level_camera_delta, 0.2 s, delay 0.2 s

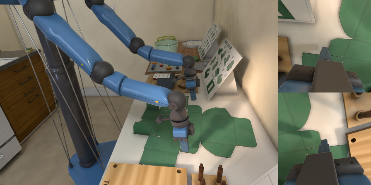R 125 584 582, 14 99 -5, -31 0 -95, 0. L 255 585 970, 14 99 -5, -31 0 -95, 0. Base. Camera 1426, -5 47 88, 99 11 0

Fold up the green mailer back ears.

R509528505499500497500 L502527490499500497501 B500500500
